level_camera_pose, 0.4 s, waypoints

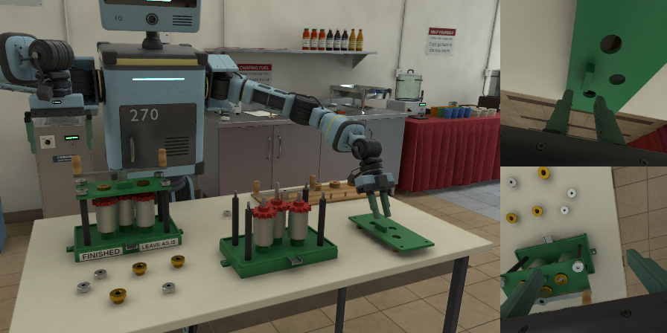R -444 213 931, 0 100 0, -92 1 -39, 110. L 407 459 1132, 17 87 -47, 93 1 36, 29. Base. Camera 540, 0 27 96, 100 -1 0
R389553483500600500408501461110 L602615533517587453593501536029 B500500500

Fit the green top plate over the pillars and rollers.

L602623533518587454593500536029
